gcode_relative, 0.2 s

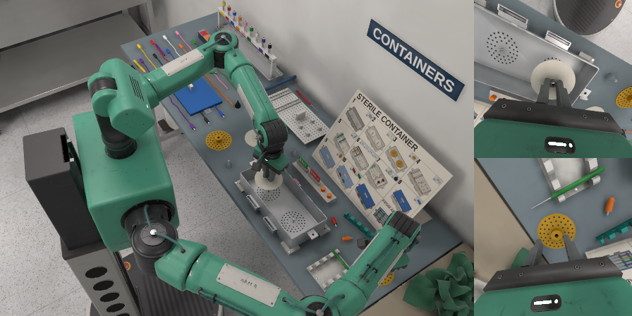R 686 -384 60, 1 -1 -100, 6 100 -1, 44. L 484 8 95, 0 0 -100, -46 89 0, 14. Base. Camera 83 -794 1274, 21 60 -77, 94 -34 0

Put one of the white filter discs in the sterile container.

T2 G91 G1 X1.7 Y0.0 Z-11.8 A0.0 B0.0 C0.0 S0.4
